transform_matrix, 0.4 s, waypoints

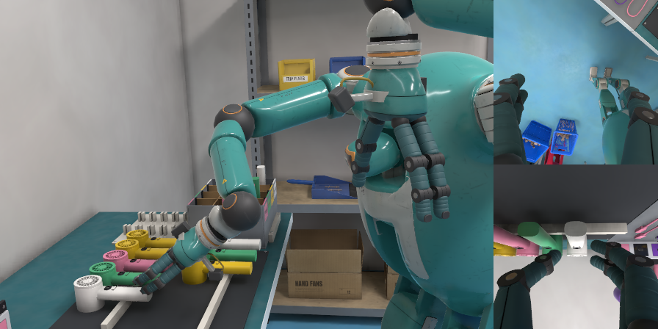R 606 -76 70, 70 -43 -58, 49 87 -5, 38, tips 0 -28 146, 12 28 147, -12 27 147. L 359 357 316, 0 0 -100, 0 -100 0, 126, tips 0 75 145, 12 -74 147, -12 -74 147. Base. Camera 720 868 497, -32 -92 -23, -94 34 -5
right matrix: -0.520 0.492 0.698 0.606 0.252 0.869 -0.425 -0.076 -0.816 -0.045 -0.576 0.070; gripper: 0.038; thumb: 0.000 -0.028 0.146; index: 0.012 0.028 0.147; middle: -0.012 0.027 0.147
left matrix: 1.000 0.000 0.001 0.359 0.000 -1.000 -0.002 0.357 0.001 0.002 -1.000 0.316; gripper: 0.126; thumb: 0.000 0.075 0.145; index: 0.012 -0.074 0.147; middle: -0.012 -0.074 0.147
base: 0.000 0.000 0.000

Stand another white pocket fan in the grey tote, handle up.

right matrix: -0.522 0.492 0.697 0.613 0.253 0.869 -0.424 -0.080 -0.815 -0.045 -0.578 0.054; gripper: 0.042; thumb: 0.000 -0.030 0.146; index: 0.012 0.029 0.147; middle: -0.012 0.029 0.147
